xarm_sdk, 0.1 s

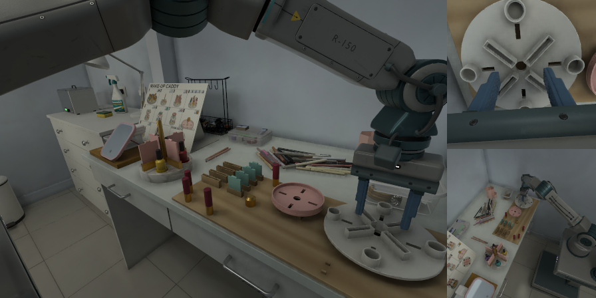R 595 -383 74, 0 -1 -100, 5 100 -1, 56. Base. Camera 177 -368 349, 72 59 -37, 61 -79 -7
arm.set_servo_cartesian([594.9, -382.8, 74.4, -179.6, 0.0, 177.4])
arm.set_gripper_position(436)
base.move(0.0, 0.0, 0.0)

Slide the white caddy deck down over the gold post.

arm.set_servo_cartesian([594.9, -382.8, 73.8, -179.6, 0.0, 177.4])
base.move(-0.1, 0.0, 0.0)
